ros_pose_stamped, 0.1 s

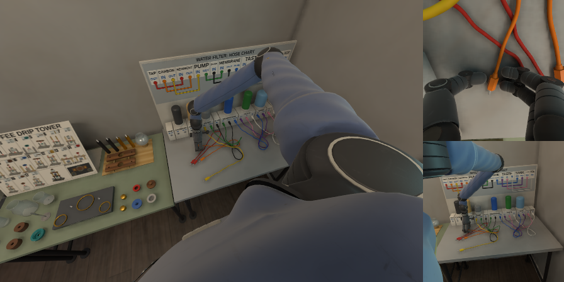R 720 -337 2, 1 2 -100, -91 42 -1, 26, tips 0 -25 158, 15 23 160, -15 23 160. Base. Head -34 52. Camera 120 -50 905, 51 -35 -79, -57 -82 0
pose: {position: {x: 0.7201, y: -0.3374, z: 0.0022}, orientation: {x: -0.539, y: 0.843, z: 0.003, w: 0.010}}
gripper: {position: 0.0255}
thumb: {thumb_x: 0.0000, thumb_y: -0.0247, thumb_z: 0.1582}
index: {index_x: 0.0152, index_y: 0.0234, index_z: 0.1596}
middle: {middle_x: -0.0152, middle_y: 0.0233, middle_z: 0.1598}
base: {forward: 0.0000, left: 0.0000, turn_left: 0.000}
head: {pan: -0.601, tilt: 0.901}

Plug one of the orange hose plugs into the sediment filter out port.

pose: {position: {x: 0.7199, y: -0.3373, z: 0.0021}, orientation: {x: -0.539, y: 0.843, z: 0.002, w: 0.010}}
gripper: {position: 0.0238}
thumb: {thumb_x: 0.0000, thumb_y: -0.0226, thumb_z: 0.1583}
index: {index_x: 0.0152, index_y: 0.0213, index_z: 0.1601}
middle: {middle_x: -0.0152, middle_y: 0.0207, middle_z: 0.1598}
base: {forward: 0.0001, left: 0.0000, turn_left: 0.000}
